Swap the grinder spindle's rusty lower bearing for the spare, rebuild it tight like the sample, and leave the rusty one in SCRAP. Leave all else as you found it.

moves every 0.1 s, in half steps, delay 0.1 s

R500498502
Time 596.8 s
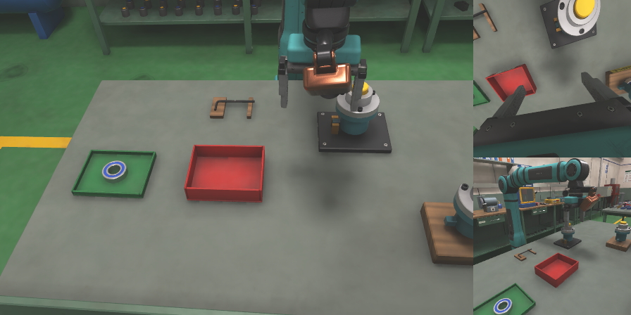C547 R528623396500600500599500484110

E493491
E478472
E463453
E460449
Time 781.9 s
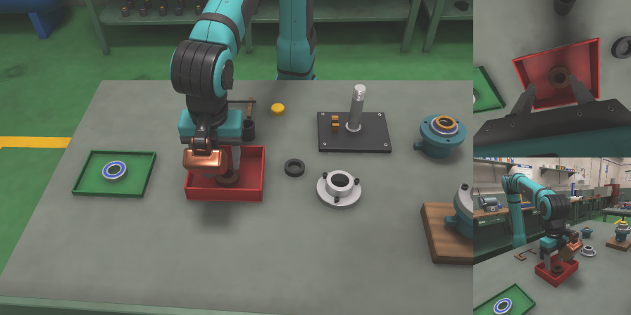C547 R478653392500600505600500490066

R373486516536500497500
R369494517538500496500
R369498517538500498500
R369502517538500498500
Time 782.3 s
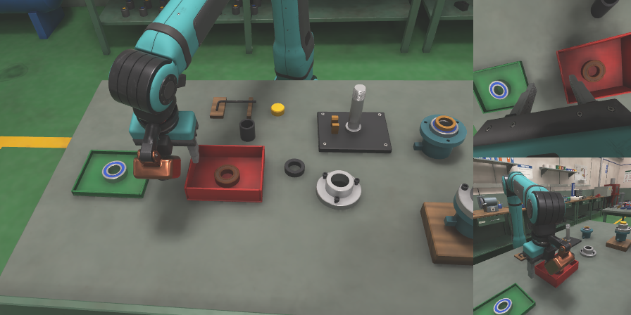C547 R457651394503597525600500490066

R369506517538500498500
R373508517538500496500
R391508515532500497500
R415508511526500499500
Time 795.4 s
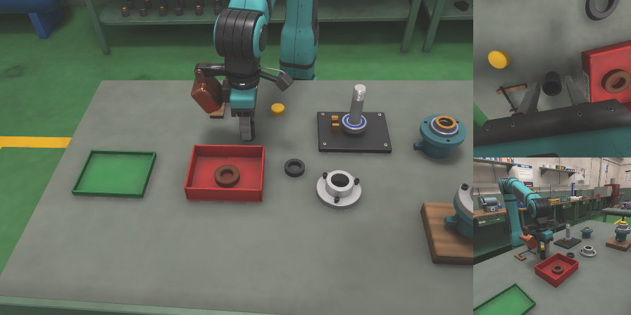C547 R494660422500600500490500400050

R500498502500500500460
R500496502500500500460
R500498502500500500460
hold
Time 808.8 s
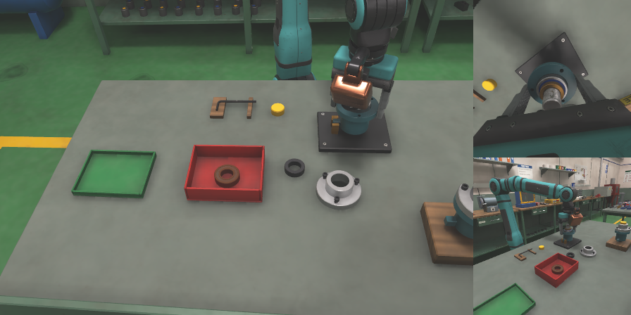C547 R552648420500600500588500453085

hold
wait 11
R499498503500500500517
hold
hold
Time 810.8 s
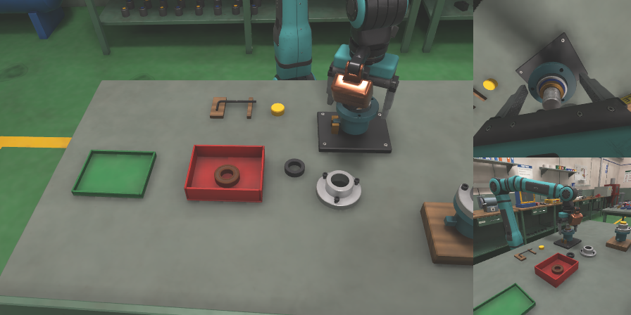C547 R552646420499600500588500453102

R468408478500458500485
R447418464500428500500
R430444451500404500488
R419484444500392500500
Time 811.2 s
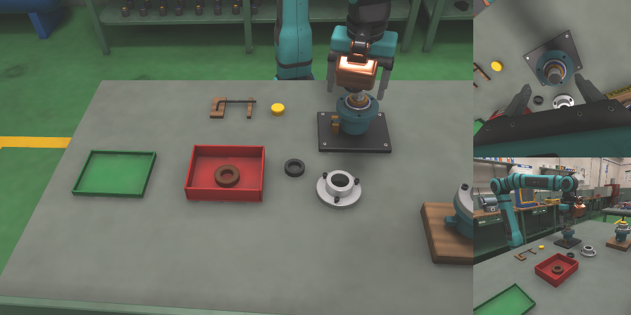C547 R548633417500600500596500472086

R416518440500386500491
R416554441500388500500
R419578445500390500491
R424592447500396500500
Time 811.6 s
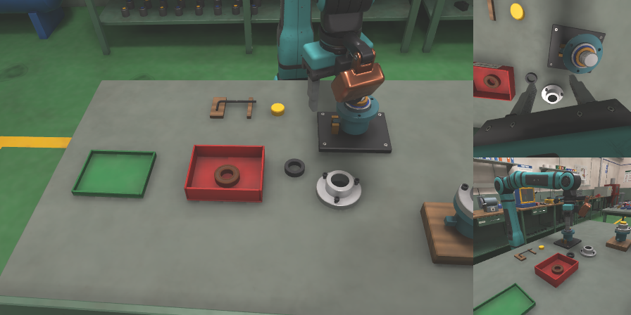C547 R534634407500600500593500536065

R427596451499400502496
R438586458499416502500
R453574470499436501500
R472552481498460501500
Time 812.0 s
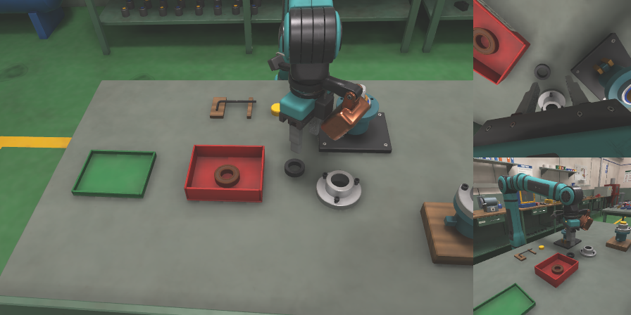C547 R522650398500600500558500581052

R485538490500478500500
R494520497
hold
hold
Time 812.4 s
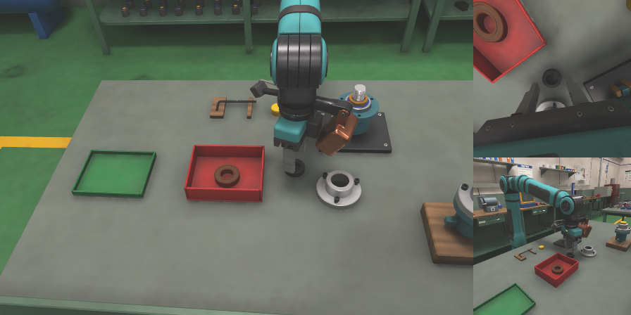C547 R518658395500600500542500591052

hold
R501514502
R502530504
R502536504
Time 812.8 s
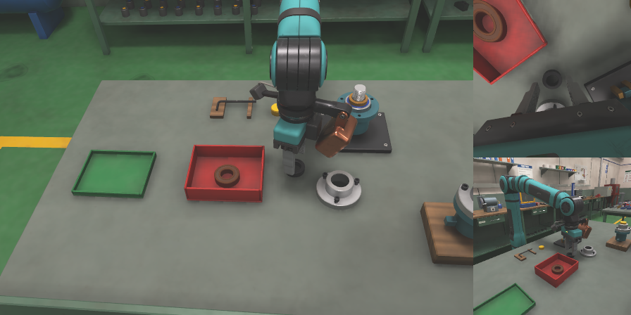C547 R518659395500600500542500591052

R501530502
R501516502498500501500
hold
hold
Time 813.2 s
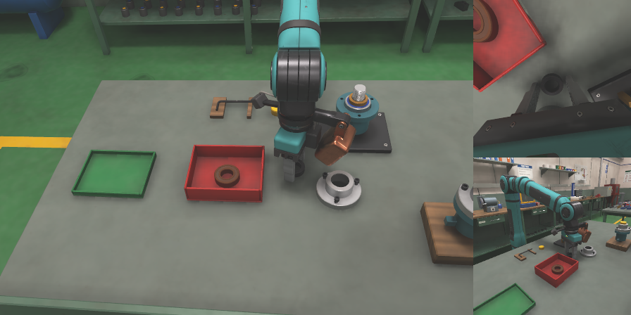C547 R518664395500600500542500591052

R501498502500500500460
R500498500500500500460
R501498502500500500460
hold
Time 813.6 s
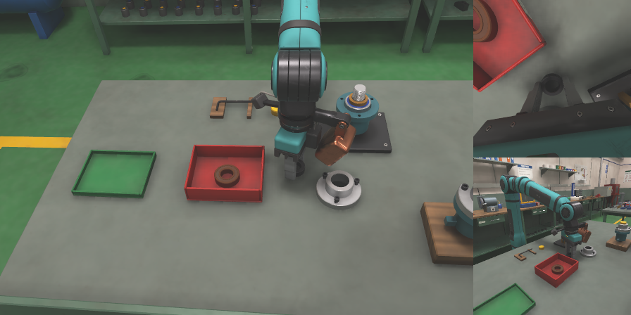C547 R518664395500600500542500591040

hold
hold
R498488501500480500500
R501474502500458500500
R510448509500428500500
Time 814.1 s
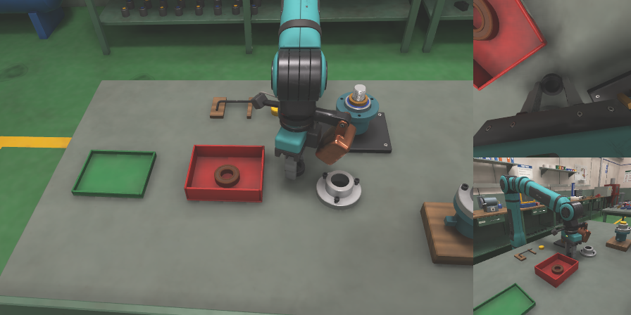C547 R518664395500600500537500593040

R526426518500408500500
R545406534500402500500
R560396547500406500500
R571394554500410500500
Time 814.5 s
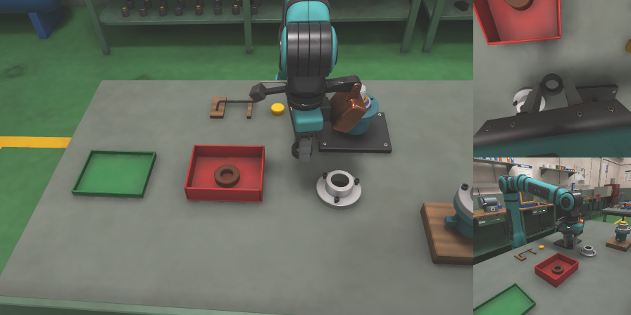C547 R523652399500600500487500599040

R578398558500408500500
R585406562502402501500
R588412566503398499500
R591430568501394498500
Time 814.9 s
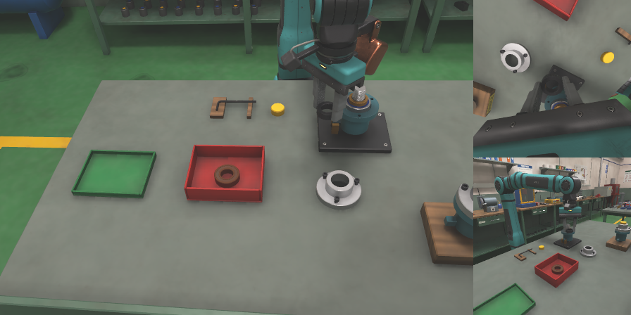C547 R536635408499600499437500578040

R590450568501392499500
R573478555502400499500
R551500539502414499500
R526512520500438500500
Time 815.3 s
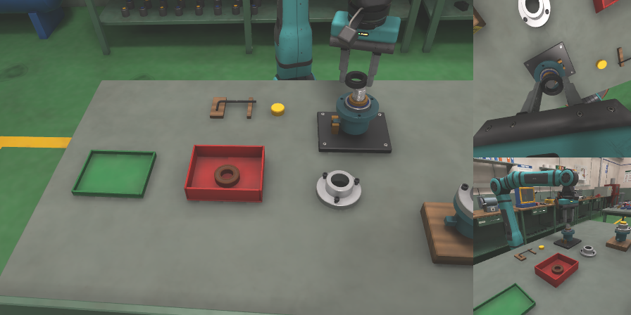C547 R550628419500600500404500528040

R510512510500460498500
R503508506
hold
R500500502500498500500
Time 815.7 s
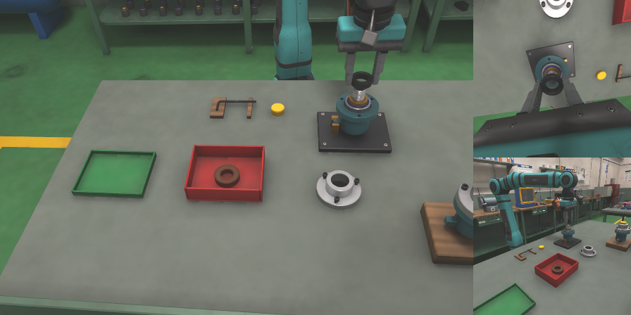C547 R552630420501600500400501505040

hold
hold
R500510502
R500520500
R500528500
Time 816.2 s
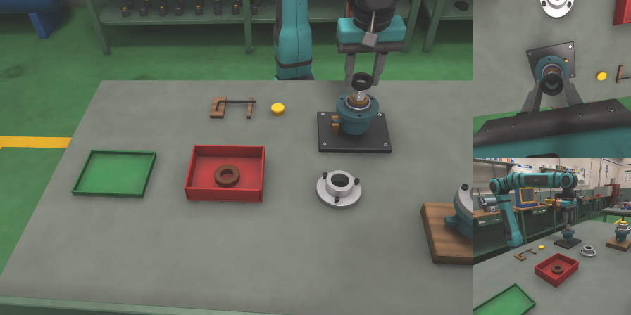C547 R552631420500600500400500504040

R500528500
R498524502
R500520502
R500512502
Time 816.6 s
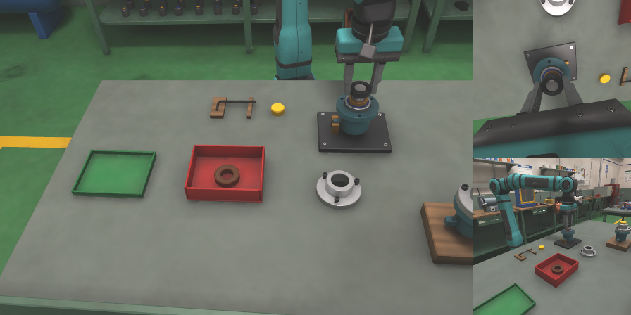C547 R552636420500600500400500504040

hold
R500500502
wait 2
R500500502500546500500
R500500502500592500500
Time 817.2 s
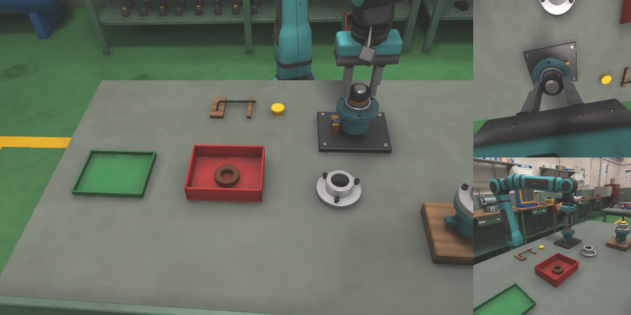C547 R552637420500600500400500504040

R500500502500628500500
R501500502500640500500
R501500502500642500500
R500500503500644500500
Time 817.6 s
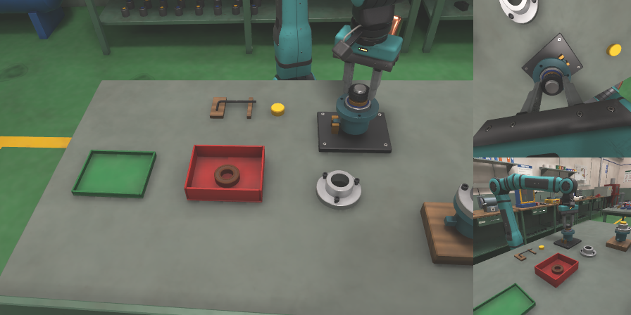C547 R552637420500600500421500561040

R500500503500642500500
R501500503500642500500
R501500502500642500500
R500500502500644500500
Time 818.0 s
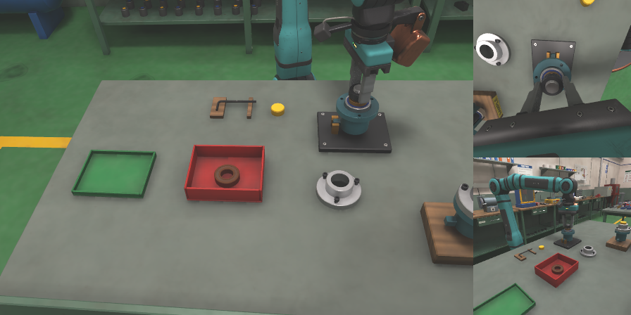C547 R552637420500600500492500600040

R500500502500644500500
R501500502500644500500
R501500502500642500500
R501500501500642500500
